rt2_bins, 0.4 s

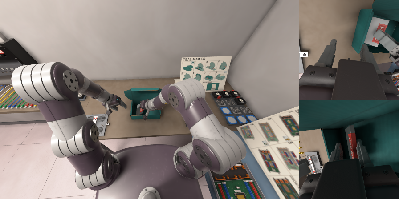R 442 24 904, 43 47 -77, -5 -84 -55, 36. L 415 161 961, 14 -34 -93, -2 -94 34, 60. Base. Head -5 52. Camera 17 -6 1542, 61 -5 -79, -9 -100 0

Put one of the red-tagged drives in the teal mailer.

0 127 112 118 128 128 128 159 128 128 128 128 128 128 94 128 128 128 128 128
